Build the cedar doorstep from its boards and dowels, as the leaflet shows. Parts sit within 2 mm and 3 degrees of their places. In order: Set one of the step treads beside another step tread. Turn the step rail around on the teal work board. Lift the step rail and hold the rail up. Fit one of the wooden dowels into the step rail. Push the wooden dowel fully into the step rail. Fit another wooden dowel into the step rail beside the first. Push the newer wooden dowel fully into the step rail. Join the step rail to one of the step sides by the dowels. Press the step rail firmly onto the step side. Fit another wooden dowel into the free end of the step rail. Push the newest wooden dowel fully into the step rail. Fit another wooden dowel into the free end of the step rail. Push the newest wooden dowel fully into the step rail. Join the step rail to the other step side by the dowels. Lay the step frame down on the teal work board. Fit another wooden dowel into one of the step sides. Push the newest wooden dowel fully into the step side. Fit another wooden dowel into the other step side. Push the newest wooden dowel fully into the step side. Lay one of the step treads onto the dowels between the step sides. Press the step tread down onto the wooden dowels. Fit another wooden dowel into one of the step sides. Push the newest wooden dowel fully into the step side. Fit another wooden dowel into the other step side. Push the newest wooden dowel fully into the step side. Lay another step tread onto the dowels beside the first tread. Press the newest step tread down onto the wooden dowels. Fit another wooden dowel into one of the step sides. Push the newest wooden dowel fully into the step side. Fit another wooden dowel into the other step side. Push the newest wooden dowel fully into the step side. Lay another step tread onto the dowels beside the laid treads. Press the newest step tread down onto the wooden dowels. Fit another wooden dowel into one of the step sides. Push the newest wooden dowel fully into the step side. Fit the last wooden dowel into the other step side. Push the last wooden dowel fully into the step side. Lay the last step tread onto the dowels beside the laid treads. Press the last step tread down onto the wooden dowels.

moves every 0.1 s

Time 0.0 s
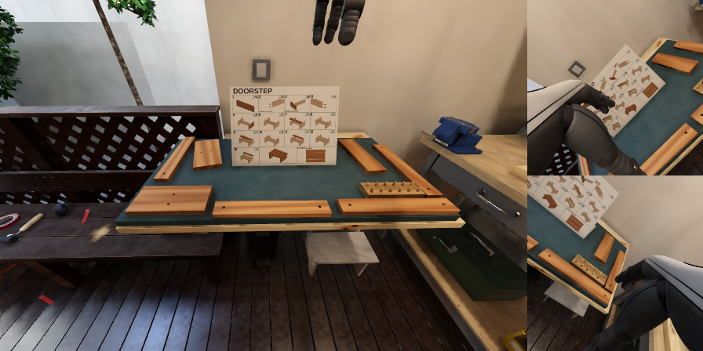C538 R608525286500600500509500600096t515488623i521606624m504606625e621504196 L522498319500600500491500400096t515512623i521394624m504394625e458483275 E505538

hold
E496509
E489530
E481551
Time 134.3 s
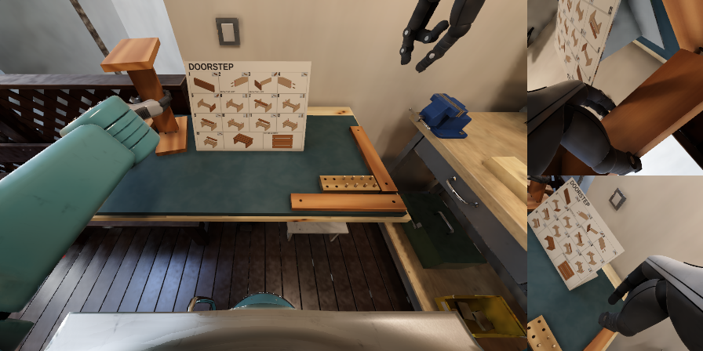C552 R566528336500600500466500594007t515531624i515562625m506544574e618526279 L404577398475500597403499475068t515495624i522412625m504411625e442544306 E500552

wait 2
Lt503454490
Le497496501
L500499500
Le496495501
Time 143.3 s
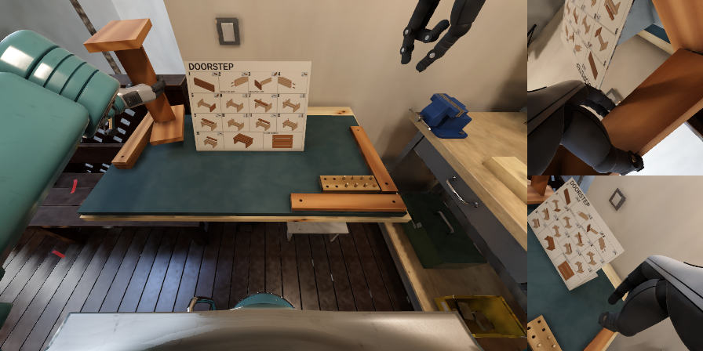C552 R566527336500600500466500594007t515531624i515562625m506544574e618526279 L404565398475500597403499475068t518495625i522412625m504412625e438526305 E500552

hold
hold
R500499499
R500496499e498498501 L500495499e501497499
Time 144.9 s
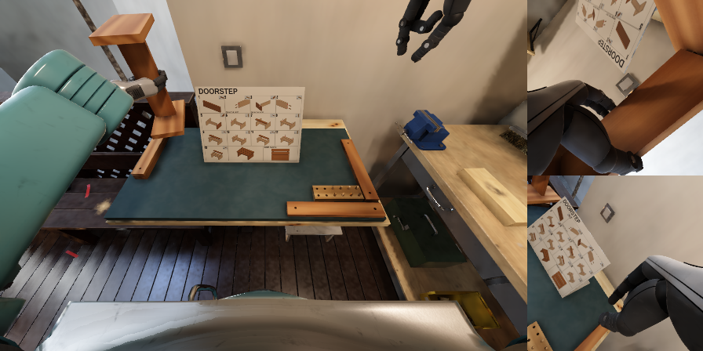C552 R566526342500600500466500594007t515531624i515562625m506544574e613529286 L404563405475499597403499475068t517495625i522412625m504411625e438531307 E500552

R500479500e497480500 L500477500e499482497
R500481500e497482500 L501479500e500484497
R501480500e497482500 L500480499e500484497
R501478499e498480500 L501477500e500482497
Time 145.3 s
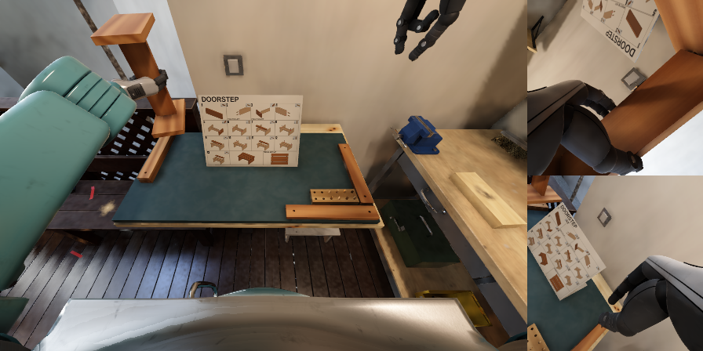C552 R566526344500600500466500594007t515531624i515562625m506544574e611530288 L404564407475500597403499475068t517495625i522412625m504411625e438533308 E500552

R501478499e498479500 L501476500e499481498
R500479499e497481501 L500478499e500483498
R500480500e496482501 L500479499e500484498
R500482500e497483501 L501481500e500485498
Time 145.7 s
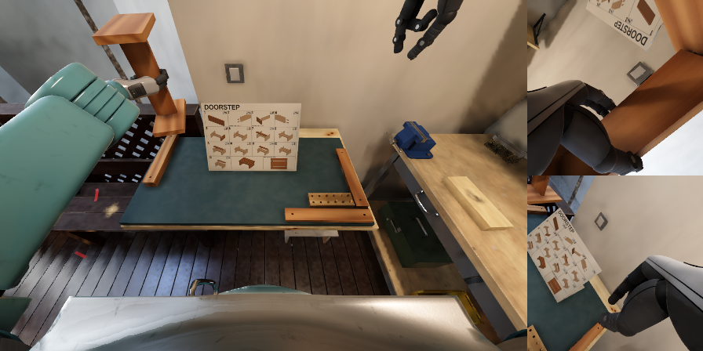C552 R566526345500600500466500594007t515531624i515562625m506544574e610531290 L404564408475500597403499475068t517495625i522412625m504411625e438535308 E500552

R501486500e499486500 L501484500500500500500e499487498
R501492499 L500490499e500493499
R500497500 Le501500500
hold
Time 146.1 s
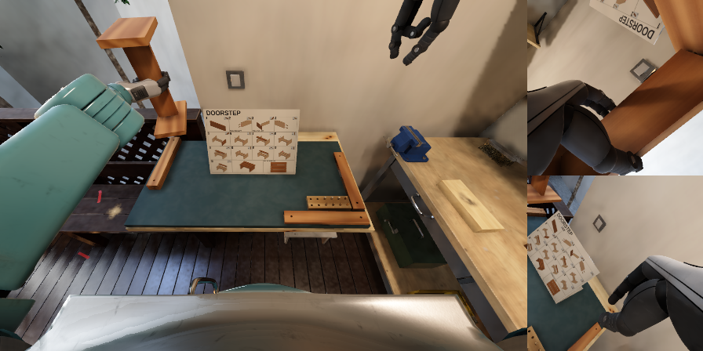C552 R566528346500600500466500594007t515531624i515562625m506544574e610534290 L404566409475500597403499475068t517495625i522412625m504411625e437538308 E500551

R500498500
hold
hold
B498500500
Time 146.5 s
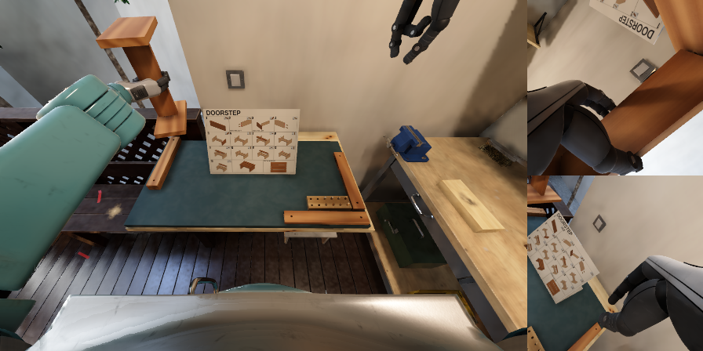C552 R566528346500600500466500594007t515531624i515562625m506544574e610533290 L404566409475500597403499475068t517495625i522412625m504411625e438538308 E500552

Lt499454490m501516498 B489500500
B475500501
B463500501
B460500501
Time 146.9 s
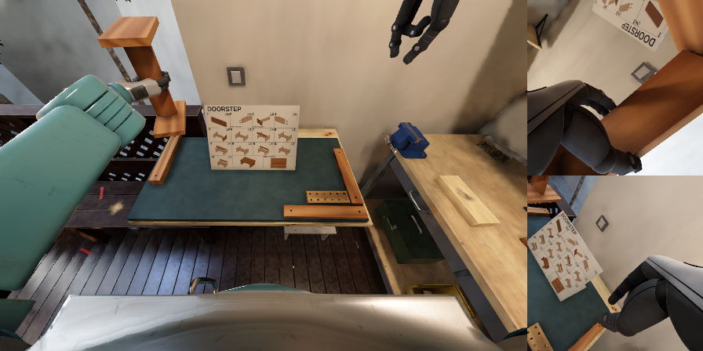C552 R566528346500600500466500594007t515531624i515562625m506544574e609533286 L404566409475500597403499475068t515495624i522412626m505411625e438538304 E500551

B469500500
B486500500
hold
hold
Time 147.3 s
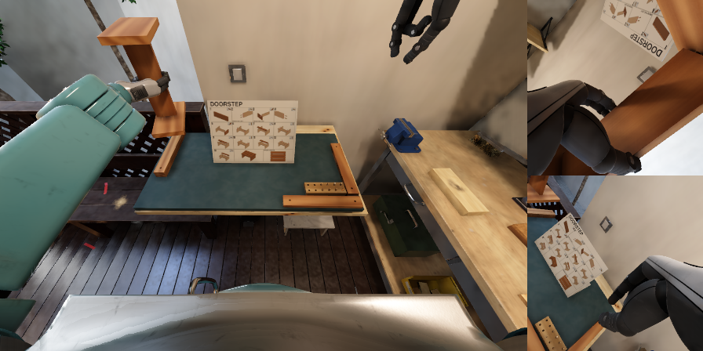C551 R566528346500600501466499594007t515531624i515562625m506544574e610533291 L404565409475500597403499475068t515495624i522412626m506411625e438538309 E500552

Lt502454490
hold
hold
hold
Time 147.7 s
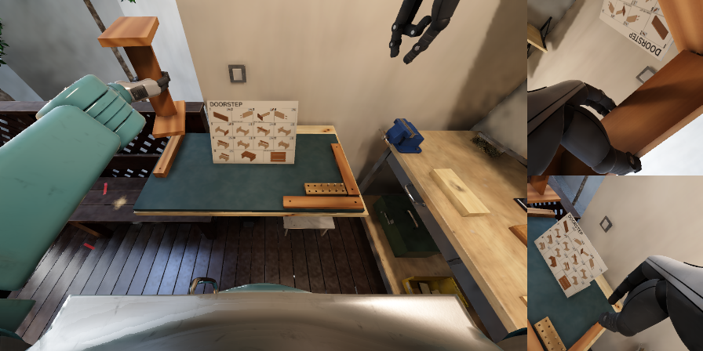C551 R566528346500600500466500594007t515531624i515562625m506544574e610533291 L404565409475499597403499475068t515495624i522412626m506411625e438538309 E500552

Lt503454490
hold
hold
R491504495t500502500i500499500e501499499 L505505492500502500500e502498500
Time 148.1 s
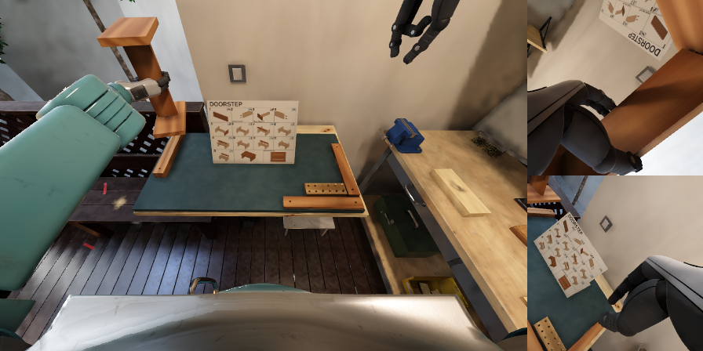C552 R566528346500600500466500594007t515531624i515562625m506544574e610533290 L404566409475500597403499475068t516495625i522412626m506411625e438538308 E500552

R481510495500499500500t500504500i500496500e502498498 L510514486500504500500e503497501
R468516492500498500500t500504500e502496499 L515523479500507500500e502494500
R458520489500497500500t500505500i501496500e495500504 L519527474500509500500e499494500
R450524486500496500500t500504500i501496500e487506511 L521530471500509500500e496494500
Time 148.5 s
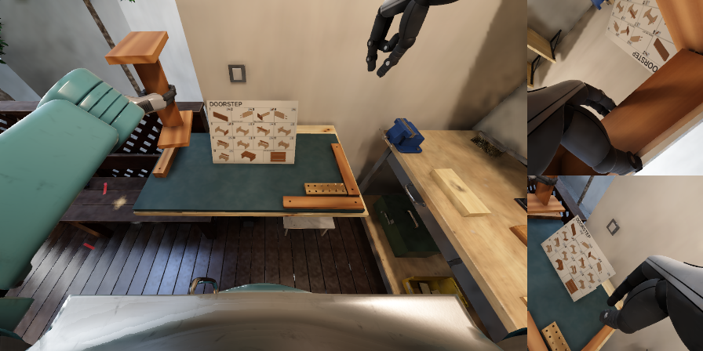C552 R553534343500600500463500593001t515535624i516559625m506544574e609533290 L411575401484500599401499484068t516495625i522412626m506411625e438537308 E500552

R446527485500496500500t500504500i501496500 L522532470500510500500e496500500
R447532486500497500500t500504500i500496500 L522533471500510499500e496507500
R452537488500497501500t500504500i500496500 L523533471500510499500e500513500
R463546490t500505500i500496500 L525531471500511500500t503454490m499517497e501515500
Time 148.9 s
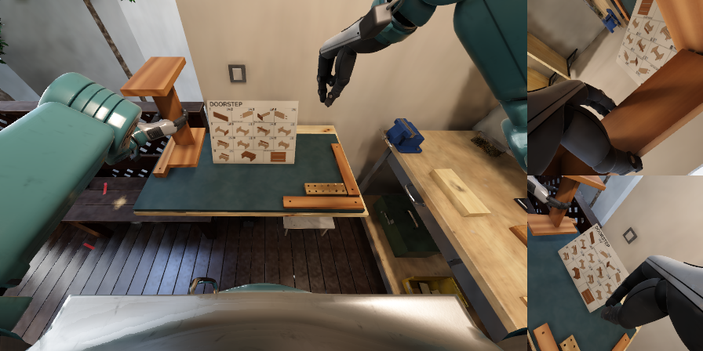C552 R531548338500600500459500591000t515540624i516554625m506544574e601538297 L421589388498500600400500498068t516495625i522412626m506411625e438539308 E500552

R475553493t500502499i500498499 L528530472500512500500e501514499
R485553495500499500500t500507498i501493498m500500498 L531526476500513500500e500513499
R491549497t500505498i501495498m500500497 L534524479500514500500e500512499
R495537498m500500497 L536520483500514500500e501509499
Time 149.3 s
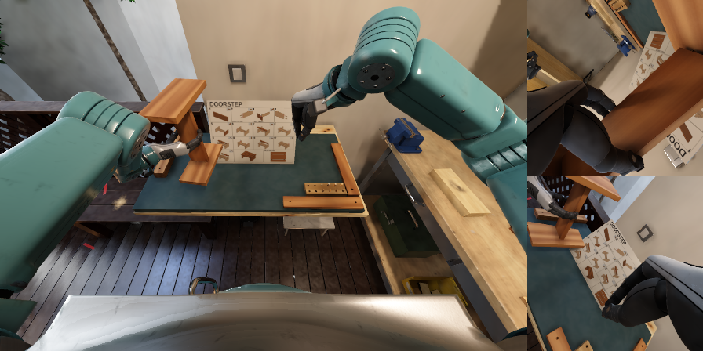C552 R523570336500600500458500591000t515542624i516553625m506544573e599550297 L434601377517500599401500517068t518495625i522412625m505412625e438545308 E500552

R497524498i501496499m500500497 L538516486500514500500e505510499
R499511499m500500497 L540513489500515500500e509513499
L541513490499515500500e513513498
Rm500500498 L540512490500514500500e512513498
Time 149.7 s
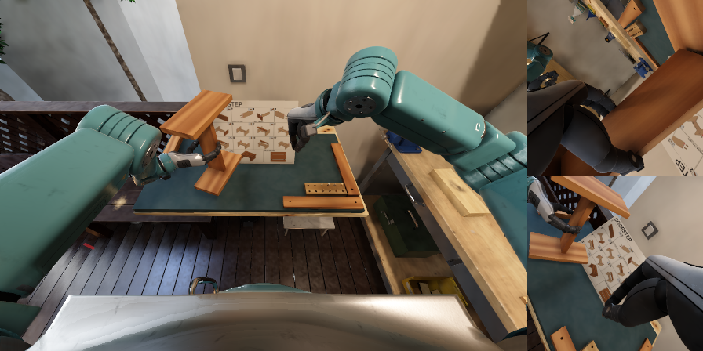C552 R522577335500600500458500591000t515542624i517553626m506544569e599553296 L452609372537500593407500537068t518495625i522412626m505412625e442550307 E500552

R499500501 L540511490500514500500
R492501505t500503499 L539512491500514500500
R483502511 L537513492500513499500t500454490m500516498
R471503520 L527518494500510499500
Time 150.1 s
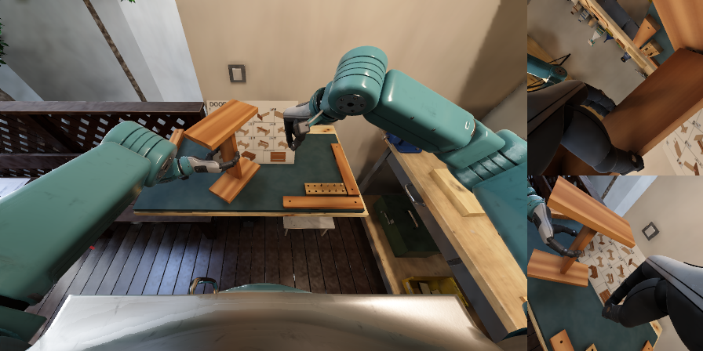C552 R518577338500600500458500591000t515541624i517553626m506544568e595554298 L469614368556499583417500556068t518495625i522412625m505412625e446557306 E500552

R461505527 L515521497500506500500
R453506531i500497499 L505523498
R450506534 L501522499
R449506535 L500517499499500500500
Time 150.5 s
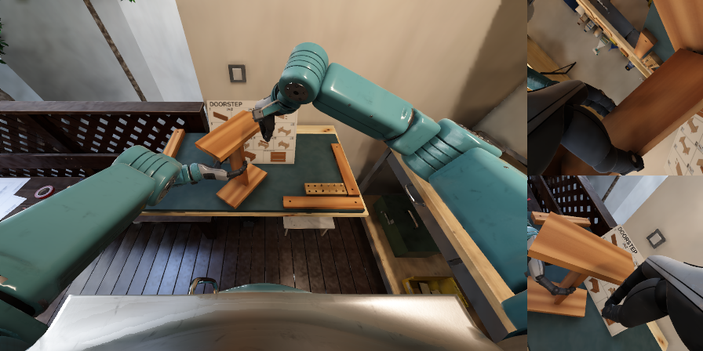C552 R500580351501600499458501591000t515541624i517553626m506544568e576553305 L474624367560499580420500560068t518495625i522412626m505412625e443568302 E500552

R450506535 L499512500
R454505532i501497499 L500509500500500500500t499454490
R459505527e453486500 L499508500
R470504520e466482499
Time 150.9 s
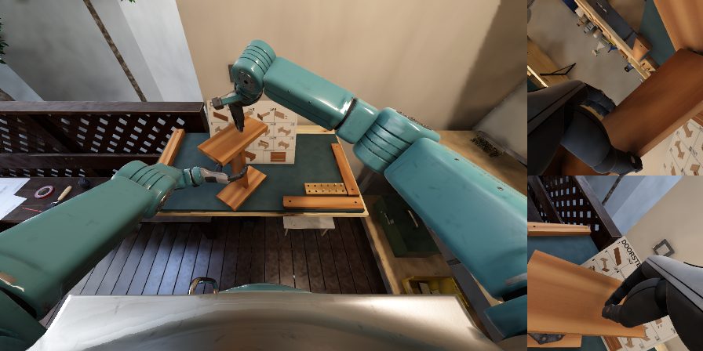C552 R480582364501600499458501591000t515541624i517553626m506544568e553548307 L474628367561499580420500561068t515495624i521412625m505411625e440574299 E500552

R481502514e477484499
R491501509e488491499
L500503500
hold
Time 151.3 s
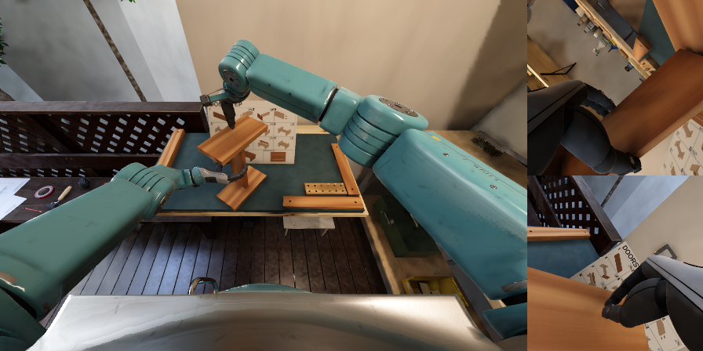C552 R475583368500600500458500591000t515541624i517553626m506544568e546544307 L474628367560499580420501560068t515495624i521412625m504411625e439574299 E500552

R500500500
hold
hold
R500508500t500503499e502501500
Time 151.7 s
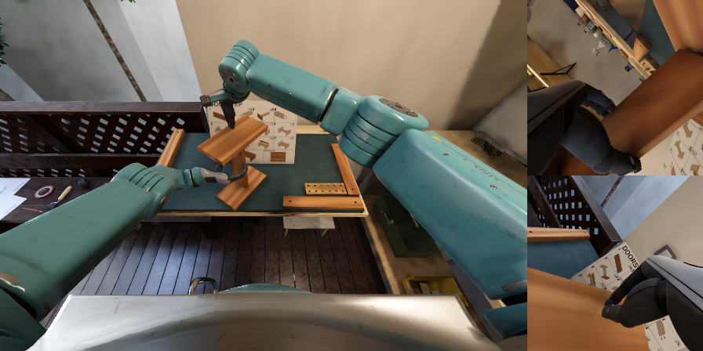C552 R475583368500600500458500591000t515541624i517553626m506544568e546544307 L474628367560499580420501560068t514495624i521412625m504411625e439574299 E500552

R501515501e502500501 Lt504454490
R501516501e502500501
R501514501e503501500
R500513500e501502500 L499505500
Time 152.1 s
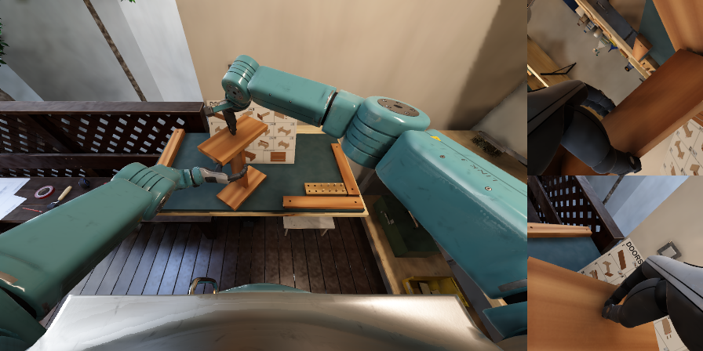C551 R475589369500600500458500591000t515541624i517553626m506544568e547544307 L474628367560499580420501560068t515495624i521412625m504411625e440574299 E500552

R500511500e501501500 L499508500
R501514500t501507498i501494498 L499509499
R501517501m500501498 L499510500
R501520501m500500497 L500509500
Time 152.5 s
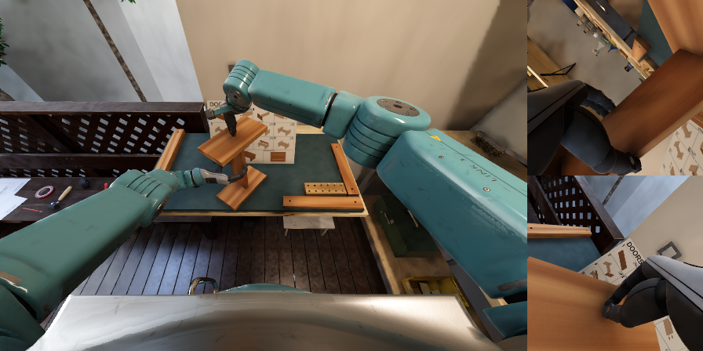C551 R475591369499600501458499591000t515541624i517552626m506544567e547544308 L474630368560499580420500560068t515495624i521412625m504411625e437577298 E500552

R501522501i501493498m500500497
R501522501t501506498i501494498
R501522501t501508498i501493498m500501498
hold
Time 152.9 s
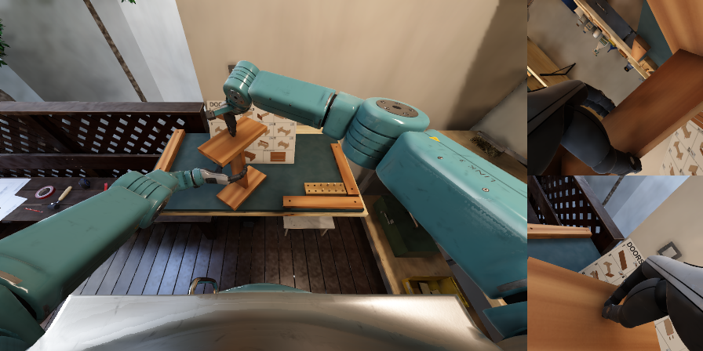C551 R475591369499600501457498590000t515541624i517552626m506544564e547545308 L474630368560499580420500560068t515495624i521412625m504412625e437578297 E500552

hold
R501512501 L499501501
R501501502 L499497501
R502487502t501503498i500496498m500499502e502489501 L500497500
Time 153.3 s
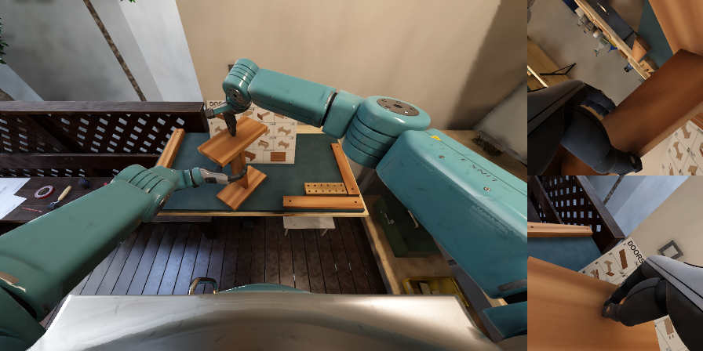C552 R475591368500600500458500591000t515542624i517552626m506545563e547544307 L474629367560500580420500560068t516495625i521412625m505411625e439575298 E500552

R504475499t500496499i499504499m500500506e506480502 L500497500
R511474495t500490500i498510500m500497508e514485503
R522483493e528491503
R536491491m500499504
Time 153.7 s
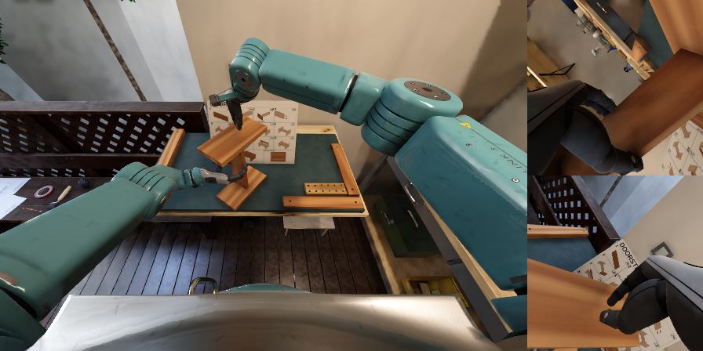C552 R480582367500600500458500591002t515534624i516559625m506542571e554538308 L474629367560500580420500560068t517495625i522412625m505412625e440574299 E500552

R548494488
R556496484m500501502
R559499482
R560503483 L500499499
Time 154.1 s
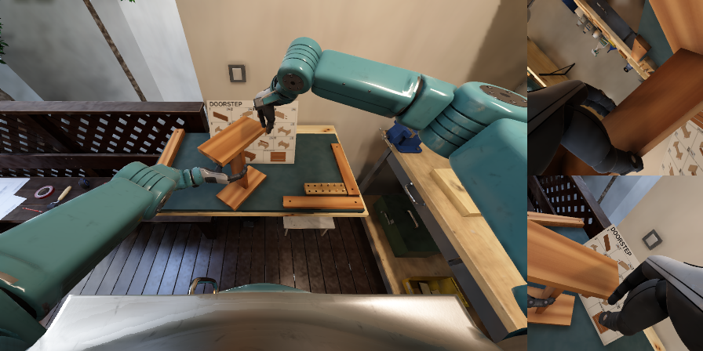C552 R506580360500600501458499591006t515532624i515562626m506543574e579539306 L474629367560500580420500560068t517495625i522412625m505412625e440574299 E500552

R560506483e558504479
R561507483e555501475
R561507483
R560507483
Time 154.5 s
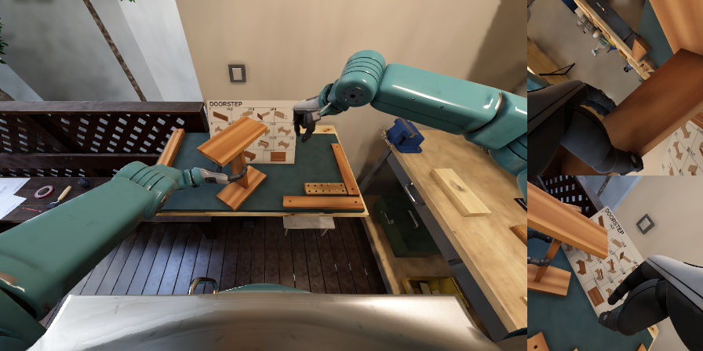C552 R532583353500600501458499591006t515532624i515562626m506543574e603541295 L474629367560500580420500560068t517495625i522412625m505412625e440574299 E500552

R558507484
R553506485
R546505487
R535504490
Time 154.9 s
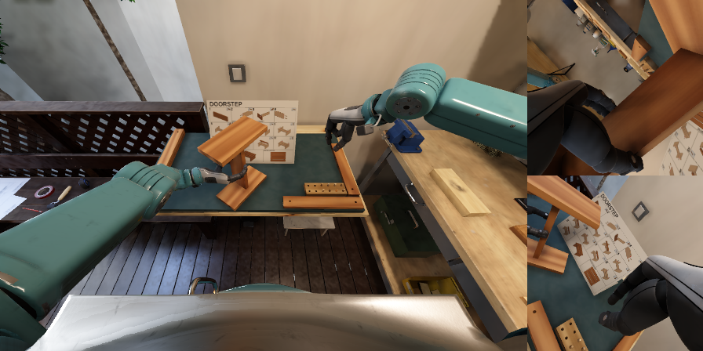C552 R551585347500600501458500591006t515532624i515562626m506543574e619542280 L474629367560500580420500560068t517495625i522412625m505412625e440574299 E500552

R523503494
R511502497
hold
hold
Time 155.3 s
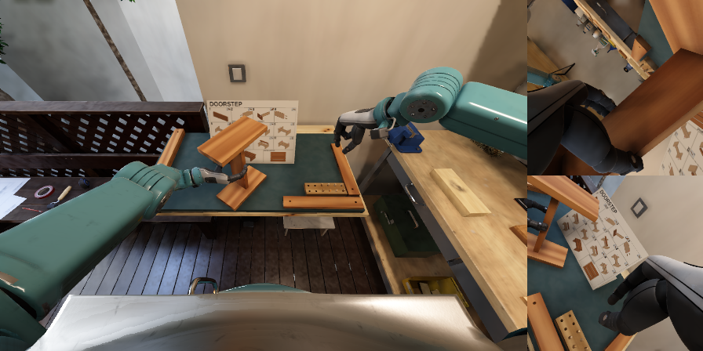C552 R558586346500600500458500591006t515532624i515562626m506543574e623542275 L474629367560500580420500560068t517495625i522412625m505412625e440574299 E500552

hold
L500499500e503504497
Le506507495
Le508507496
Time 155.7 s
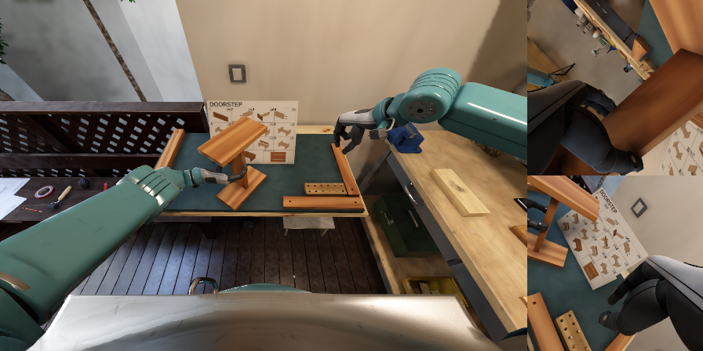C552 R557586346500600500458500591006t515532624i515562626m506543574e623542276 L474629367560500580420500560068t517495625i522412625m505412625e441576298 E500552

Le508507496
Le507508496
Le506508495
Le506508495
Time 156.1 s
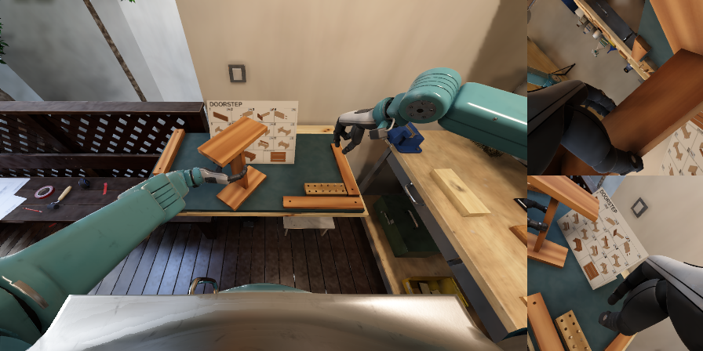C552 R557586346500600500458500591006t515532624i515562626m506543574e623542276 L474629367561500580420500561068t517495625i522412625m505412625e444579296 E500552

Le505508494
Le504509494
hold
Le502509494
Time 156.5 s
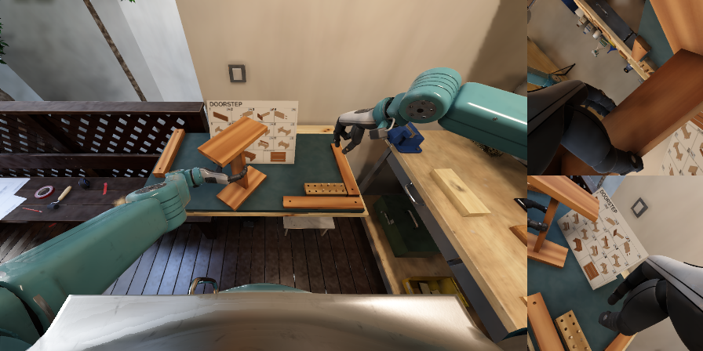C552 R557586346500600500458500591006t515532624i515562626m506543574e623542276 L474629367560500580420500560068t517495625i522412625m505412625e446582294 E500552

Le501511492
Le500510492
Le499509493
Le498508493
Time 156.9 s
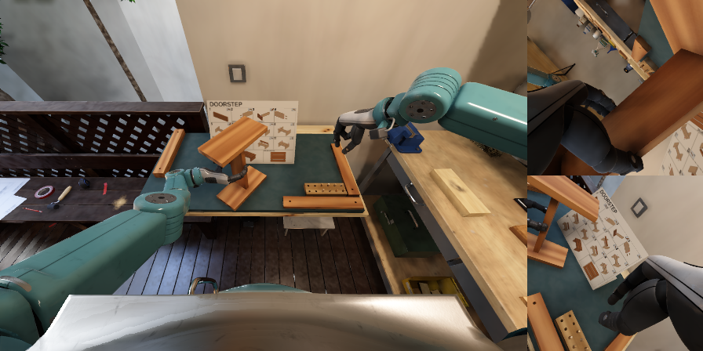C552 R557586346500600500458500591006t515532624i515562626m506543574e623542276 L474629367561500580420500561068t517495625i522412625m505412625e446586290 E500552

Le498508494
hold
hold
hold
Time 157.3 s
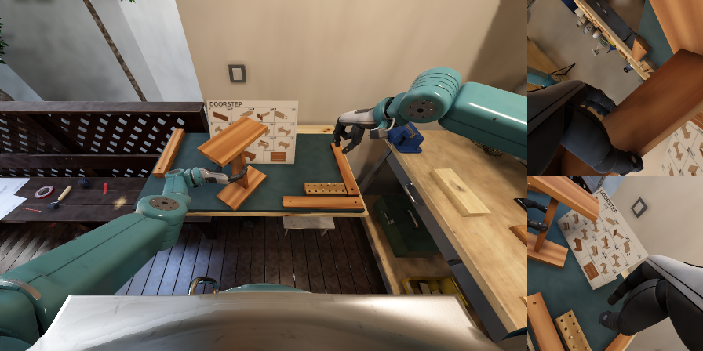C552 R557586346500600500458500591006t515532624i515562626m506543574e623542276 L474629367560500580420500560068t517495625i522412625m505412625e445588289 E500552

hold
hold
Le497504496
hold
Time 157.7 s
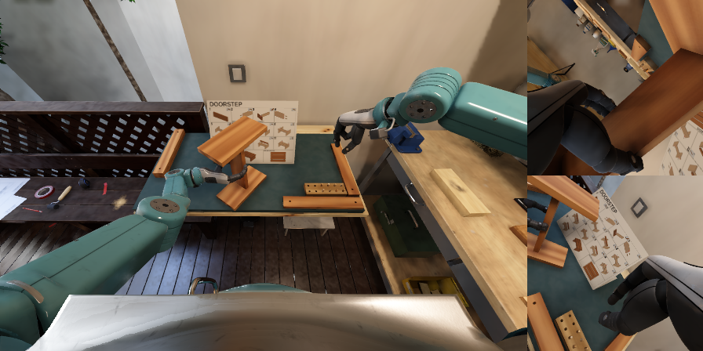C552 R557586346500600500458500591006t515532624i515562626m506543574e623542276 L474629367560500580420500560068t517495625i522412625m505412625e445589288 E500552

Le496507494
hold
Le494506494
hold
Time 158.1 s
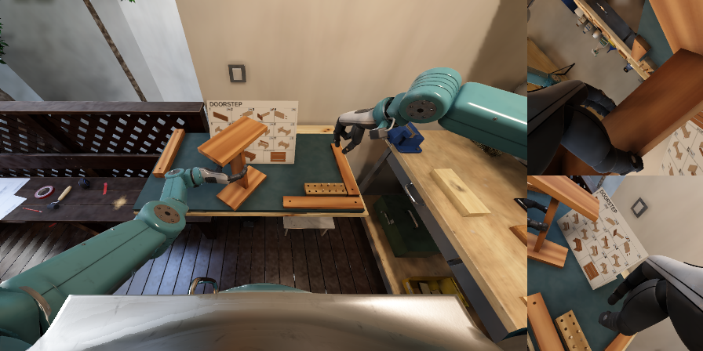C552 R557586346500600500458500591006t515532624i515562626m506543574e623542276 L474629367560500580420500560068t517495625i522412625m505412625e443591286 E500552

hold
Le498503498
hold
hold
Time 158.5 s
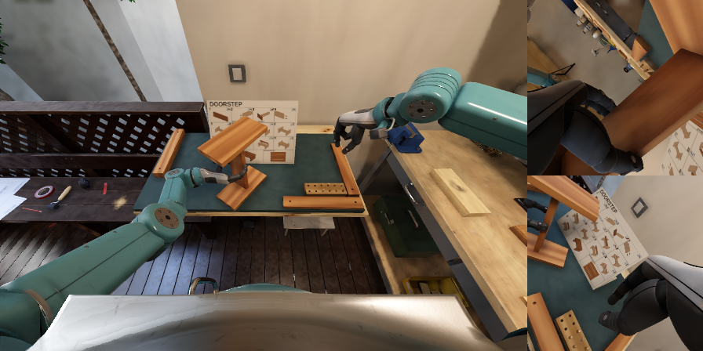C552 R557586346500600500458500591006t515532624i515562626m506543574e623542276 L474629367560500580420500560068t517495625i522412625m505412625e442592285 E500552

hold
L500490499
L500480498e514510489
L502476497e512511487
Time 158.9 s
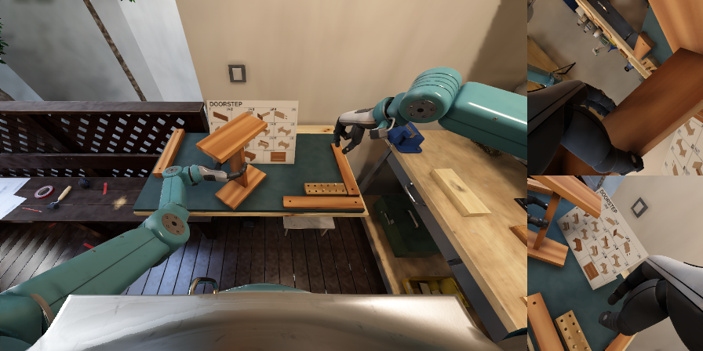C552 R557586346500600500458500591006t515532624i515562626m506543574e623542276 L474624366560500580420500560068t517495625i522412625m505412625e445594282 E500552

L502479497e507508489
L501486498
hold
Lt500454490
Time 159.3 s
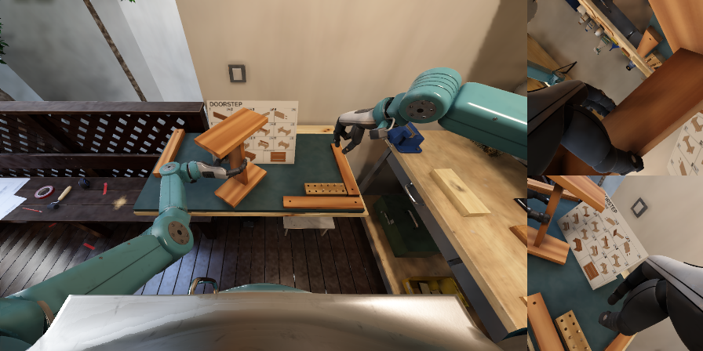C552 R557586346500600500458500591006t515532624i515562626m506543574e623542276 L474620366560500580420500560068t517495625i522412625m505412625e447596279 E500552

hold
hold
B500496502
B500487508
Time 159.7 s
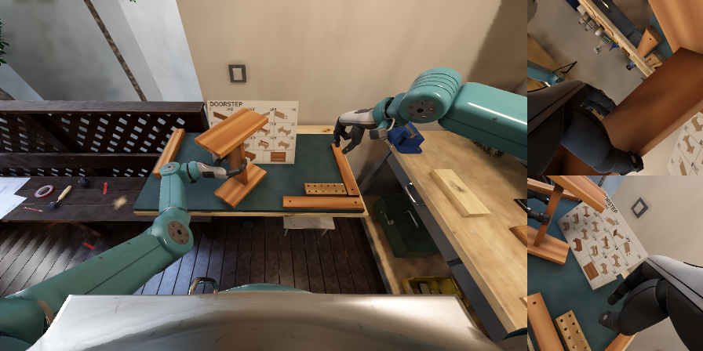C552 R558586346500600500458500591006t515532624i515562626m506543574e623542275 L474620366560500580420500560068t517495625i522412625m505412625e447596280 E500552

B499475517
B498463525
R504500499 B498453531
B498445536
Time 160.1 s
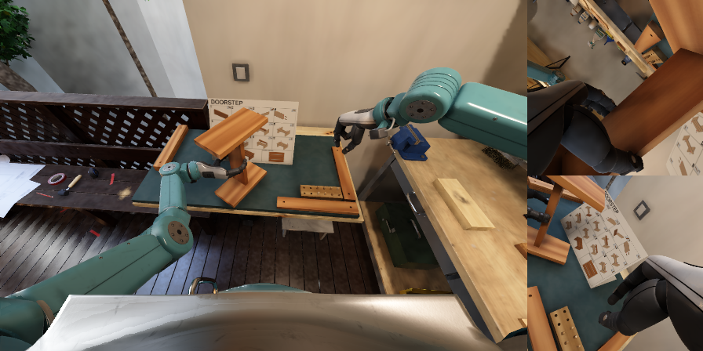C552 R558586346500600500458500591006t515532624i515562626m506543574e621542274 L474620366560500580420500560068t517495625i522412625m505412625e445596281 E500552

B499440540
B499438541
B499438541
B498441539
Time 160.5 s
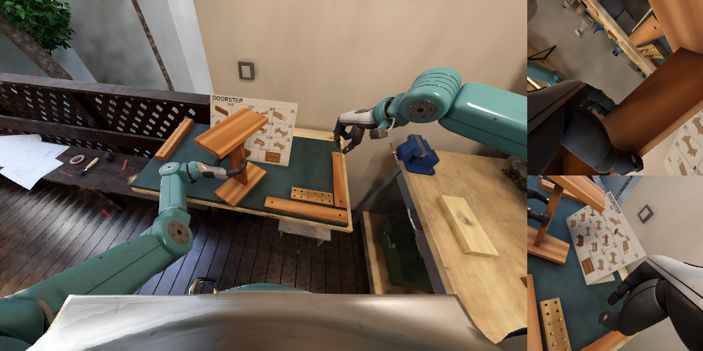C552 R557586346500600500458500591006t515532624i515562626m506543574e620542274 L474620366560500580420500560068t517495625i522412625m505412625e444596281 E500552

B498447536
B499455531
B499464524
B499475516
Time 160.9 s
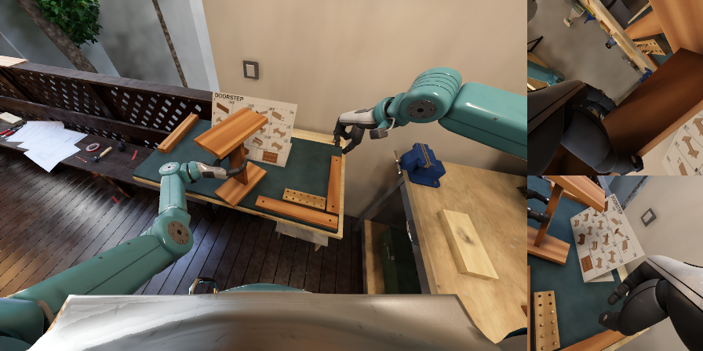C552 R557586346500600500458500591006t515532624i515562626m506543574e621542275 L474620366560500580420500560068t517495625i522412625m505412625e445596280 E500552

B499488508
hold
L497499500
hold
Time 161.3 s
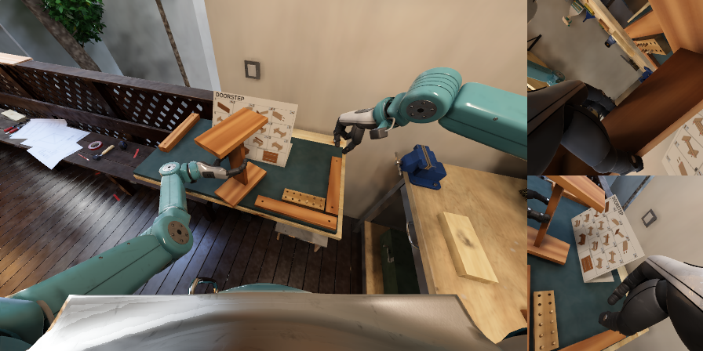C552 R558586346500600500458500591006t515532624i515562626m506543574e624542276 L474620366560500580420500560068t517495625i522412625m505412625e448596280 E500552

hold
hold
hold
hold
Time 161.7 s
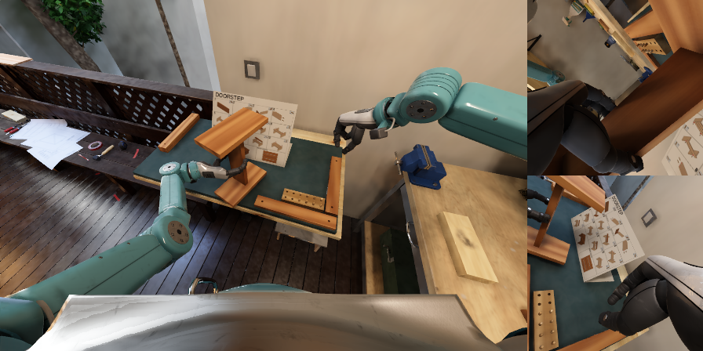C552 R557586346500600500458500591006t515532624i515562626m506543574e623542276 L474620366560500580420500560068t517495625i522412625m505412625e447596280 E500552

Lt499454490
hold
hold
L499498501502499502500
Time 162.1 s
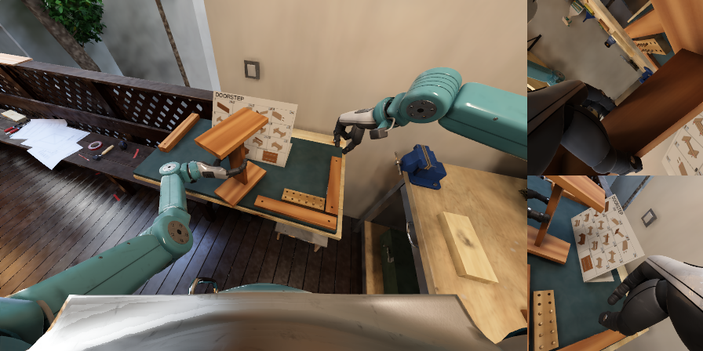C552 R557586346500600500458500591006t515532624i515562626m506543574e623542276 L474620366560500580420500560068t516495625i522412625m505411625e447596280 E500552

L498496502504499505500
L497494503506498509500e498506492
L496494504508497512500e495509489
L495493505510496514500e493509488
